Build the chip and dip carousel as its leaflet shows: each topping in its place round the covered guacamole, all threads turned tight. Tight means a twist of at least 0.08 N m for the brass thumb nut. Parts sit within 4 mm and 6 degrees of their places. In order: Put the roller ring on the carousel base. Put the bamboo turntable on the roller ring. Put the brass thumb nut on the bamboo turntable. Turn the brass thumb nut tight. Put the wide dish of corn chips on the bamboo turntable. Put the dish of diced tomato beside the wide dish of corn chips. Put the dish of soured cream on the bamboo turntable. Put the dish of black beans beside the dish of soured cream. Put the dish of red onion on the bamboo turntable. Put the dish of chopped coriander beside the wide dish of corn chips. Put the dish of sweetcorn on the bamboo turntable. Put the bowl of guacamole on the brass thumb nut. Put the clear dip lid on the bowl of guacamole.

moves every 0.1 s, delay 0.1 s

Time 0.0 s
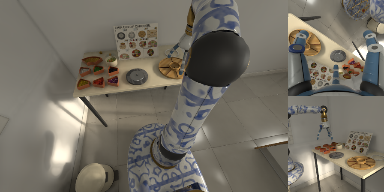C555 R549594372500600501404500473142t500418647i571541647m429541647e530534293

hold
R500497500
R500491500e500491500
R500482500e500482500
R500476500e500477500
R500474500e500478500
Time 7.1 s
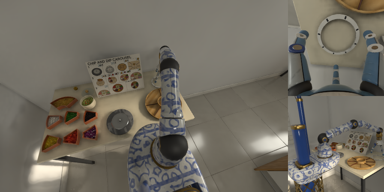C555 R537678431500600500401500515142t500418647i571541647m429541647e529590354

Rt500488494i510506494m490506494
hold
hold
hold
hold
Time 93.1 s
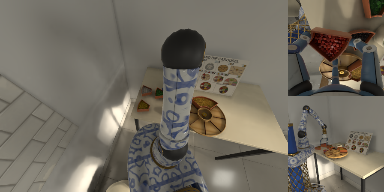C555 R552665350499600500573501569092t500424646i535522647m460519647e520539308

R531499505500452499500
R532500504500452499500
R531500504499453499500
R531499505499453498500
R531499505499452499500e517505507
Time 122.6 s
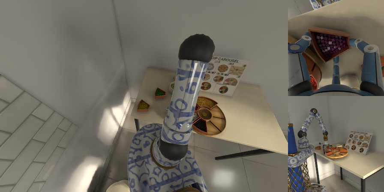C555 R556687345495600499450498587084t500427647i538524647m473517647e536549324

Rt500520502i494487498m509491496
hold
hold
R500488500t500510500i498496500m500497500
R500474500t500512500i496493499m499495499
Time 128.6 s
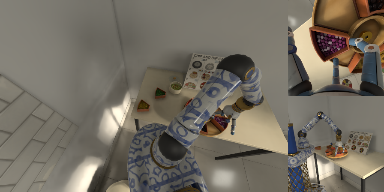C555 R631677326494600501474498596116t500392631i539522646m460523647e572562319

Rt500506505i504501500
Rt500499500i512506500
Rt500499499i512507500
Ri512507499
Ri505504499
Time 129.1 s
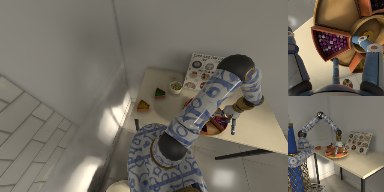C555 R631677326494600501474498596124t500392632i549528647m460523647e572562320

Ri499500500
Ri496498500
Rt500500501
Rt500501501
hold
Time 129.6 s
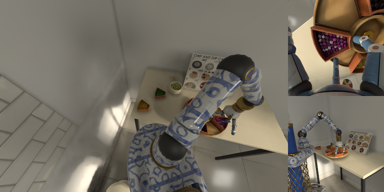C555 R631677326494600501474498596124t500392631i549528646m460523647e572562320

hold
R497489501500499500500
R492479505500497500500
R475479516501493499500
R457488528501488499500
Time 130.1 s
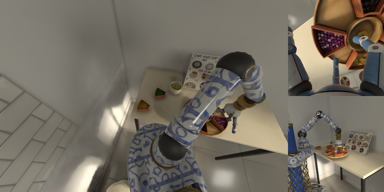C555 R629671327495600501471498596123t500393632i549528646m460523647e569560319

R445494536500484499500
R441498539500483499500
R440500539500482499500e462488506
R440500539500482499500
R440500539500482499500
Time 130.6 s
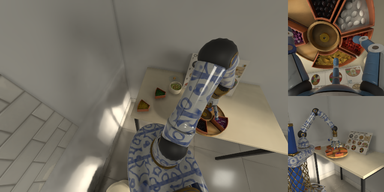C555 R600669347498600500444498583123t500393632i549528646m460523647e551550320

R441500539500483499500
R440500539500483499500
R440500539500482499500
R440500539500482499500
R441500539500483499500e468506510
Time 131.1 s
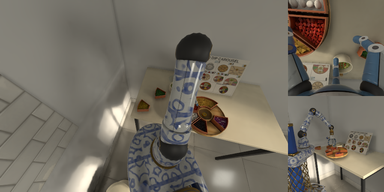C555 R568669367500600500421501561123t500393632i549528646m460523647e534548323

R440500539500483499500
R440500539499482499500
R443500537499483499500
R448501534500485499500
R462506525500489499500
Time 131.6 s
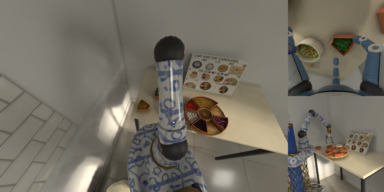C555 R537669387503600498406504534123t500393632i549528646m460523647e518553329

R478510515501493500500
R491508506
R497503502
hold
R501500500500500500500
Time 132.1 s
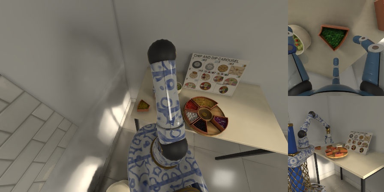C555 R529673393504600499403504526123t500393632i549528646m460523647e513557333

Rt500517511i504503501m489506500
Rt500522513m488507500
Rt500522512m488507500
Rt500515506i502501500m493504499
hold
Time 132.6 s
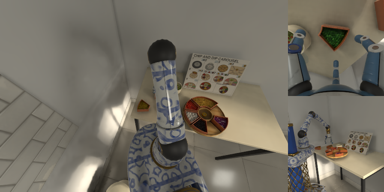C555 R529673393504600499403504526121t500415645i553531647m449529647e513557333

hold
hold
hold
hold
Rt500499500
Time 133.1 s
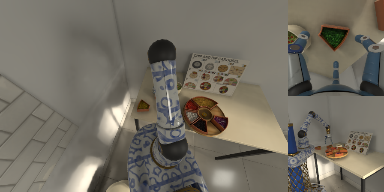C555 R529673393504600499403504526119t500421647i553531647m447531647e513557333

hold
hold
R500511500
R500522499
R501529499
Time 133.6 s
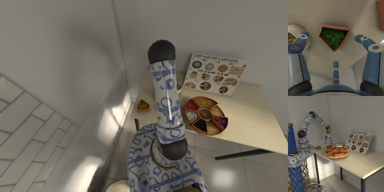C555 R529676393504600499403504526120t500420647i553531647m447531647e513558333

R501528499
R500523500
R500516500
R500508500
hold
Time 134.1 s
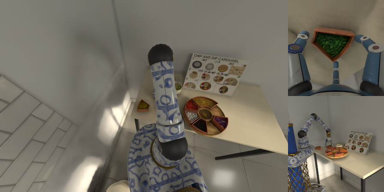C555 R529687392504600499403504526120t500420647i553531647m447531647e514565339

hold
hold
Rt500505501i488493501m512493501
hold
Ri488493500m512493500
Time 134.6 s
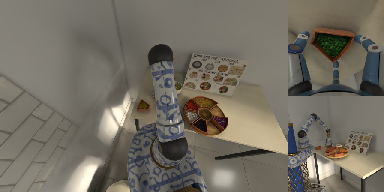C555 R529688392504600499403504526111t500422647i549528648m451528647e514565339

Rt500504500i492495499m509495499
Rt500504500i491494499
Rt500504500i489493498m505497499
Rt500507500i489492498m507495499
Rt500510501i489492498m508494499
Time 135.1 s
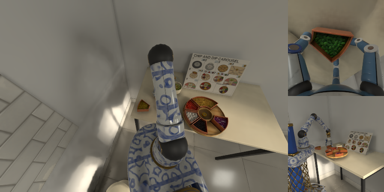C555 R529688392504600499403504526093t500425647i538523647m462523646e514565339

Rt500511502i491491498m507494500
Ri493490498m506493500
Ri495489498
hold
R500498499
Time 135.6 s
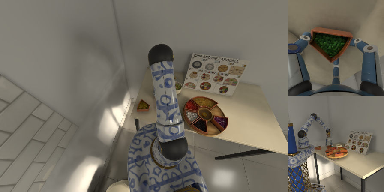C555 R529687393504600499403504526090t500425646i537522647m464522647e514565339

R500489499
R501476499
R506459498500503500500e498479482
R513448494500509500500
R530455486500522501500
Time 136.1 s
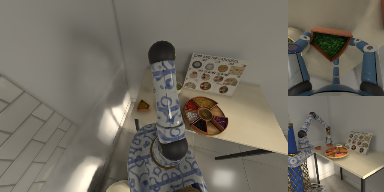C555 R531675392504600500404504529090t500425646i537522647m464521647e514560335

R549470478500534501500
R561485474501541501500
R563494472501544500500
R563499471500545500500
R564500471500544500500
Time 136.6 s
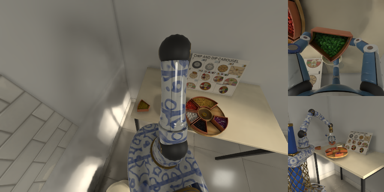C555 R557665380501600500442501581090t500425646i537521647m464521647e522551327

R564500471500544500500e520506507
R564499471500545500500e521509509
R564499472500544500500e524512511
R564499472500544500500
R564499472499544500500
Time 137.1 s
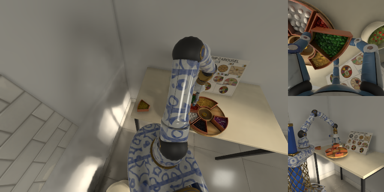C555 R591665365499600499518501598090t500425646i537521647m464521647e534554330

R564499471499545500500
R564499472499544500500
R563499472499543500500
R560499473499541500500
R555499475499538499500
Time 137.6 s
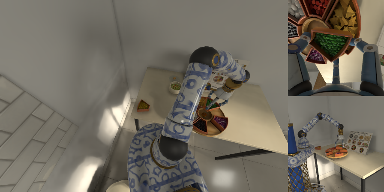C555 R627664348496600499587504549090t500425646i537521647m464521647e557567335

R542499481499529499500
R528500487500520499500
R513500494500510499500e509509501
R504499498
hold
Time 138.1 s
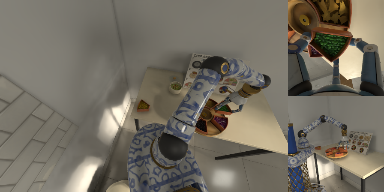C555 R640665342496600499598504518090t500425646i537521647m464521647e567574334

hold
hold
hold
hold
hold
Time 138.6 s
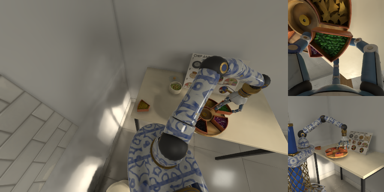C555 R640665343497600499598503519090t500425646i537521647m464521647e566574334

hold
R499510500499501500500
R499521499
R499526499499501500500
R500523499
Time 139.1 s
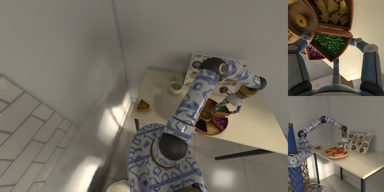C555 R640670342497600498598504518090t500425646i537521647m464521647e567576335

R500518499
R500513500
R499507500
hold
hold
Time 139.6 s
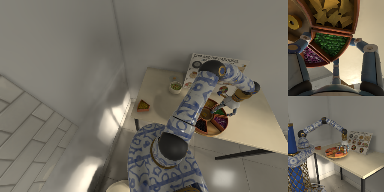C555 R640678342497600498598504517090t500425646i537522647m464521647e569580337

Rt500501502i512507500m488507500
Rt500506504
Rt500508504i512507500m488507500
Rt500508504i512507499m488507499
R501501500t500503502
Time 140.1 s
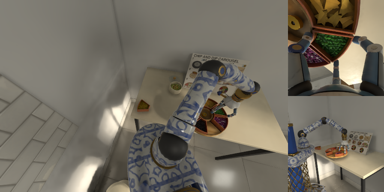C555 R640677342496600498598504517106t500427649i548528647m453528647e569580337

Rt500497500i504502500m496502500
Rt500490496
Rt500483493
Rt500483492
Rt500491496i499500500
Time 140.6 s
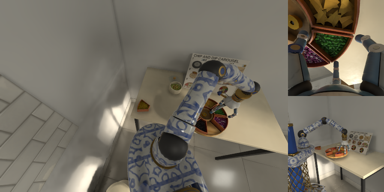C555 R640678342496600498598504517123t500414645i554531647m448531647e569580337

Rt500498500
Rt500502502m499500500
R500498500t500504502m499500499
R498488500500499500500
R491479501500496500500t500503501
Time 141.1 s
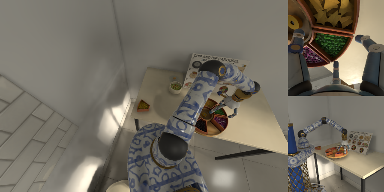C555 R640677342497600498598504517125t500411644i553531647m447531647e569580337

R472479503501486500500t500502501e473475500
R452485506501475500500
R438492508501469500500
R432497508500466500500
R429500508500464500500
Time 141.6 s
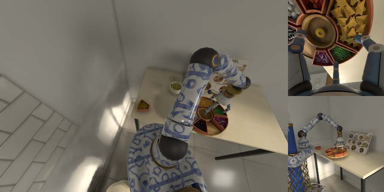C555 R619669345499600499586502551124t500414645i553531647m447531646e554566335

R428500509500463501500
R428500509499463501500e460474482
R429500509499464501500e462478481
R429501509499464501500e466480479
R430500508500464501500e469482477
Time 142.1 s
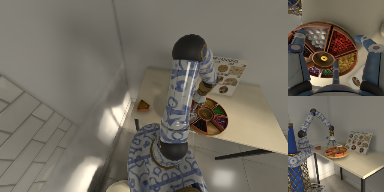C555 R583669349500600499537501593124t500413645i553531647m447531646e532550326

R430500508500464500500e471485477
R430500508499464500500
R430500509499464501500
R430500509499464501500
R430500509499464501500
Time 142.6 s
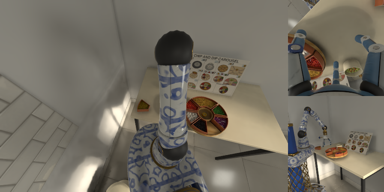C555 R546670354502600499472502596124t500413645i553531647m447531646e517543315

R430500508499465500500
R430499509499465500500
R431499509499465501500
R434500509499466501500e477505497
R440501508499469501500e477507499
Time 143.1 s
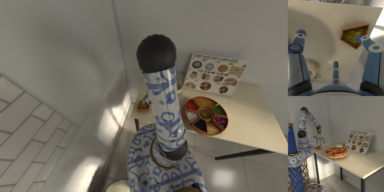C555 R509669359504600498420504560124t500413645i553531647m447531646e506542309

R456506505499477501500
R475510503500487501500
R490508502500495501500
hold
hold
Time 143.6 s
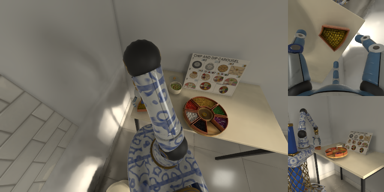C555 R493673361504600498406505535124t500414645i553531647m447531646e497546311

hold
hold
R499511500
R497523500
R497529500
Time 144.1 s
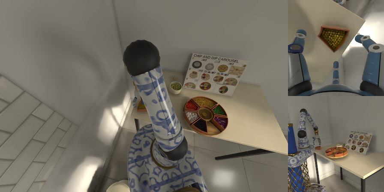C555 R493676361504600498406504535124t500414645i553531647m447531646e497547312

R499528500
R500523499
R500516500
R500508499
hold
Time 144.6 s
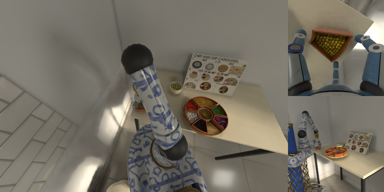C555 R492688360504600498406504535124t500414645i553531647m447531646e493554321

R500500500
hold
Rt500505500i492495500m510494500
Rt500503501i488493501m512493501
Rt500504501i488493500m512493500
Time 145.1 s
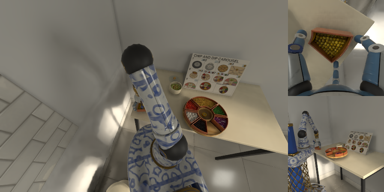C555 R492688360504600498406504535116t500416645i550529647m451528646e493554321

Rt500506502i490494500m509495500
Rt500505501
Rt500505501
Rt500506501i497498500m505497500
Rt500507501i496497499m505496500
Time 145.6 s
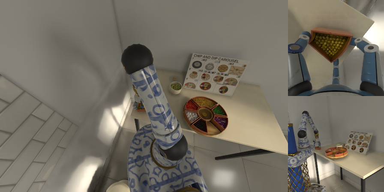C555 R492688360504600498406504535095t500423647i539523647m461523647e493554321

Rt500508501i495496499m506495500
Rt500508500i494495498m505495499
Rm505494499
Rt500507501i494494498m505494498
Rm505493498
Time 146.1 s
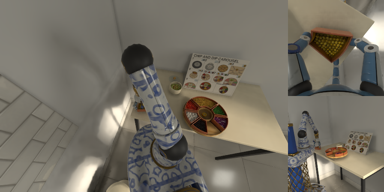C555 R492688360504600499406504535092t500425646i537522646m463522647e493554321

R500498500i495493499m504493498
R500488500
R501475499
R507458498501506500500
R515448496501514500500
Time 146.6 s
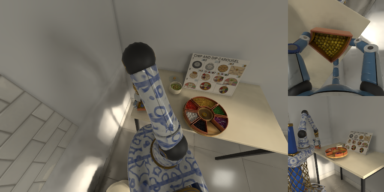C555 R492681360504600499407504536091t500424646i537521646m463521646e495551318

R530456491501528499500
R544472486501541499500
R551487484502548500500e516488483
R553496484502549500500e512493491
R552499483501550499500
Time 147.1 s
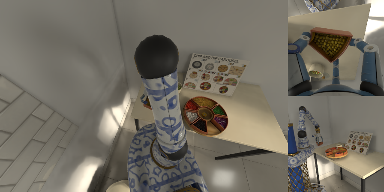C555 R512665354502600500445501584091t500424646i537521646m463521646e505540303

R553499484501550499500
R553500483501550500500
R552500482501549500500
R551500481501549499500
R550499481501549499500e506502508
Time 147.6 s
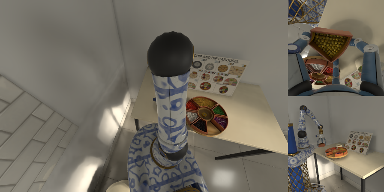C555 R539665345501600500532499595091t500424646i537521646m463521646e512538302

R550499480501549500500e506504512
R550500479501549500500
R550500478501549500500
R550500477500549500500
R549499476500549500500
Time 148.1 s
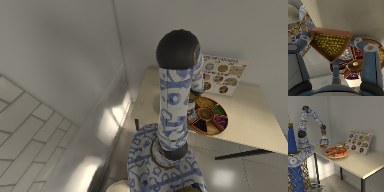C555 R568665333500600502597499526091t500424646i537521646m463521646e519541311

R549499475500549500500
R548499475501549500500
R547500474500548500500e525519529
R547499473500548501500e528522529
R547499473500548501500e533524526
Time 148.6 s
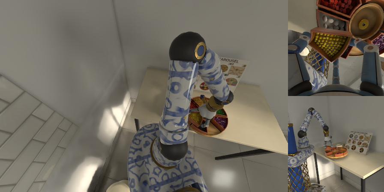C555 R591665321500600502586501448091t500424646i537521646m463521646e529547322

R547499473500548501500e537525522
R545499474500546500500e538525518
R536499479500538500500
R526499485500527500500
R514499492500514500500
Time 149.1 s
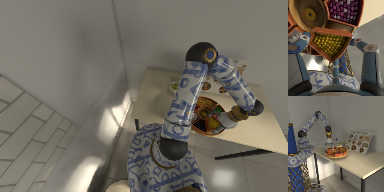C555 R612665308499600503524503403091t500424646i537521646m463521646e547559332

hold
hold
hold
R500511500500499498500
R500521499
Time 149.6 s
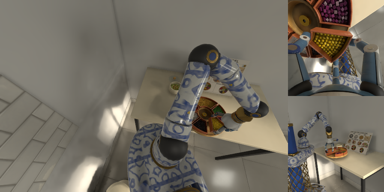C555 R615665307500600503516503401091t500424646i537521646m463521646e551561333

R500525499500499498500
R501522500
R500517500
R500512500501500500500
hold
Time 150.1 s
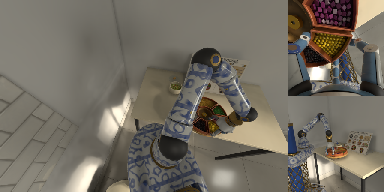C555 R615677306502600503517502402091t500424646i536521646m463521646e555566335

R499501500
hold
hold
Rt500501502i510505500m490506500
Rt500504503i512507500m488507500
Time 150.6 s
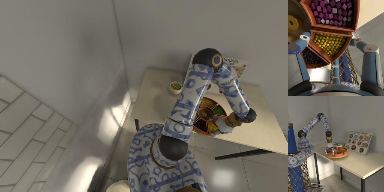C555 R615678306502600503517503402091t500424646i537521646m462521646e556566334

Rt500508504i512507500m488507500
Rt500507504i512507499m488507499
R501501499t500504503i508505500
Rt500499501i504503500m496502500
Rt500491497i501500500
